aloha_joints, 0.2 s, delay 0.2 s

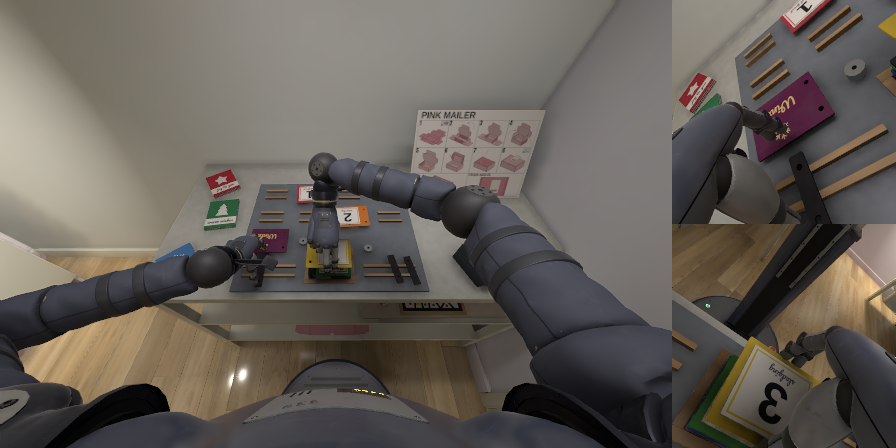R joints 73 6 -86 68 107 -103 -115, 438 13 90, -1 0 -100, -100 0 1, 86, tips 15 -4 125, 24 97 126, 6 97 125, -10 42 56, -22 42 51. L joints 39 62 -71 133 17 -74 77, 425 219 54, 4 0 -100, -100 -3 -4, 95, tips 15 8 124, 24 -102 125, 6 -102 125, -10 -40 66, -21 -39 60. Torso joints 711. Base. Head 0 52. Camera 125 1 615, 61 0 -79, 0 -100 0
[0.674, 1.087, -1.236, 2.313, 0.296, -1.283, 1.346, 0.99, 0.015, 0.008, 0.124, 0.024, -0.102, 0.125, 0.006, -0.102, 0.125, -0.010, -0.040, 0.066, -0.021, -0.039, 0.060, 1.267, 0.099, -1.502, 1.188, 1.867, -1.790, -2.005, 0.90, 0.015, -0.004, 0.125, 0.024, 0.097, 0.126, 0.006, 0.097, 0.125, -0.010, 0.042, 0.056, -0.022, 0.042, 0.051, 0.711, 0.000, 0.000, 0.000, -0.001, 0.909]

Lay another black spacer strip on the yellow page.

[0.665, 1.098, -1.239, 2.343, 0.312, -1.304, 1.352, 0.99, 0.015, 0.008, 0.124, 0.024, -0.102, 0.125, 0.006, -0.103, 0.125, -0.010, -0.040, 0.065, -0.021, -0.039, 0.060, 1.274, 0.100, -1.515, 1.188, 1.882, -1.780, -2.004, 0.74, 0.015, 0.005, 0.126, 0.024, 0.093, 0.126, 0.006, 0.093, 0.125, -0.011, 0.043, 0.056, -0.022, 0.042, 0.051, 0.711, 0.000, 0.000, 0.000, -0.001, 0.907]
